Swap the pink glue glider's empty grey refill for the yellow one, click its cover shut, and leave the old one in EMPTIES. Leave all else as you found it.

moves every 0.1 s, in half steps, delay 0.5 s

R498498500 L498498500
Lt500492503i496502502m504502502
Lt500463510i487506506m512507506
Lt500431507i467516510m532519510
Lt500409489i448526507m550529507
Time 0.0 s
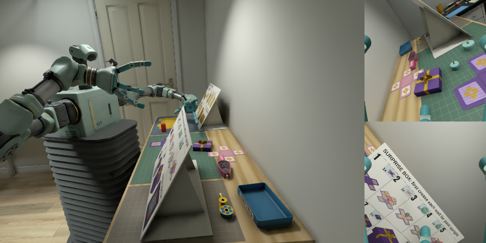C516 R460519420593529521530470409142t500418647i571541647m429541647e380537353 L501571527493507400400499507142t500582647i571459647m429459647e446548619

Lt500422476i458520504m539524504
Lt500455479i475512500m523514500
hold
Lt500495496i493505498m508504498
Lt500505503i487510489m510505490
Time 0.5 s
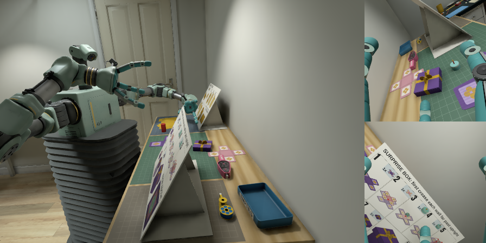C516 R460519420593529521530470409142t500418647i571541647m429541647e380537353 L501571527493507400400499507107t500547656i559465652m440466652e446548619

Lt500515508i494507473m509504474
Lt500528514i500504459m503501459
Lt500521509i510497464m494496463
Lt500517508m494495476
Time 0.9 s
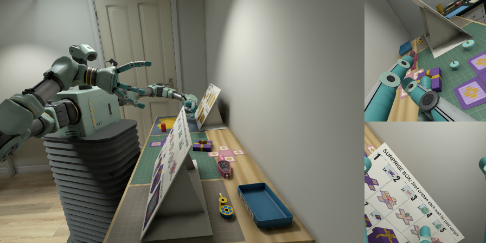C516 R460519420593529521530470409142t500418647i571541647m429541647e380537353 L501571527493507400400499507036t500472635i519484656m478488656e446548619

Li502497491m498497491
Lt500506502i502498497m498498497
Li501499498m499499498
R496494500 L498492500t500504501
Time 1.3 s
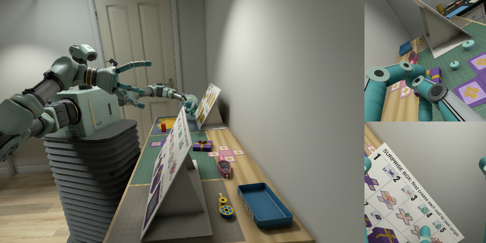C516 R460519420593529521530470409142t500418647i571541647m429541647e380537353 L501571527493507400400499507014t500478637i510495633m490496633e446548619

R496484500e500490500 L498484500e502486496
R496472500e500476500 L498470500e502474496
R498456500e500460500 L496456500e502456496
R498444500e502450500 L496442498e502450496
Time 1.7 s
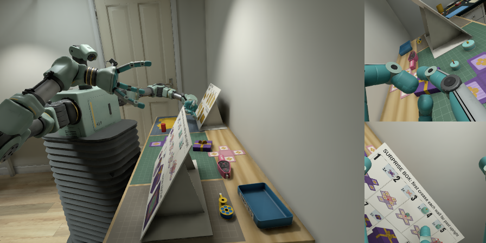C516 R460519420593529521530470409142t500418647i571541647m429541647e380537353 L501571527493507400400499507011t500496645i516491610m484491610e446548619

R496436498e506444502 L496434498e502446498
R496434500e506442502 L498434500e502446498
R496438500e504446500 L498438500e502446498
R498442500e502448500 L498444500e502448496
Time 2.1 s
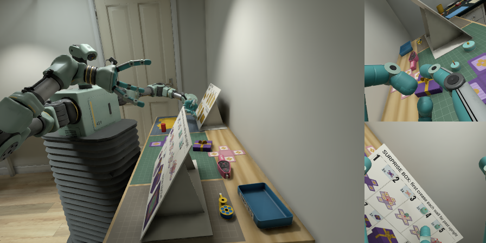C516 R460517420593529521530470409142t500418647i571541647m429541647e380536353 L501569527493507400400499507009t500500646i516490608m484490608e446546619

R498444500e500448500 L498444500e504446496
R498450500e502454500 L498452500e504450496
R496452500e500454500 L498450500e504452496
R496450498e500454500 L496448500e504452496
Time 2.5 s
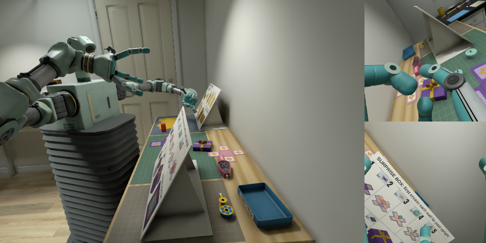C516 R460507420593529521530470409142t500418647i571541647m429541647e380526354 L501559527493507400400499507009t500500646i516490608m484490608e446537620

R496444498e500448500 L496442498e504448498
R498444500e502448500 L496444500e504446498
R498446500e502452500 L498446500e504450496
R498454500e502458500 L498454500e504456496
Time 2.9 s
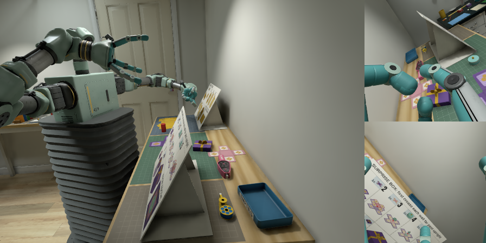C516 R460498421593529521530470409142t500418647i571541647m429541647e380517354 L501550527493507400400499507009t500500646i516490608m484490608e446528620

R496454500e502460500 L498454500e504456496
R496456500e502460500 L498454498e504458496
R496456500e500458498 L496454498e504456496
R498464500e498462498 L496462498e506456494
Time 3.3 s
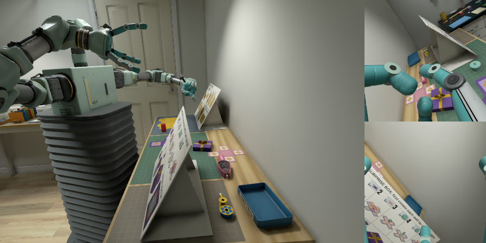C516 R460489420593529521530470409142t500418647i571541647m429541647e380509353 L501541527493507400400499507009t500500646i516490608m484490608e446520620

R498474498 L496476500
R496488500
hold
hold
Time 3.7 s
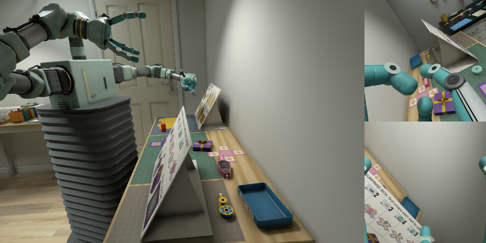C516 R460482420593529521530470409142t500418647i571541647m429541647e380501354 L501534527493507400400499507009t500500646i516490608m484490608e446512620

hold
hold
hold
B502496506
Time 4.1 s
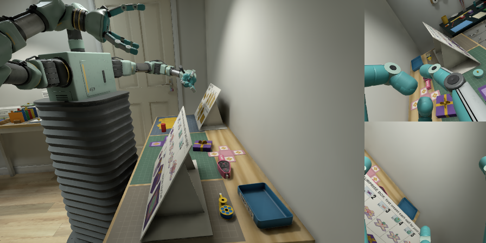C516 R460477420593529521530470409142t500418647i571541647m429541647e380496353 L501529527493507400400499507009t500500646i516490608m484490608e446506619

B507487520
R498498496 B514475538
B520465554
B524458564
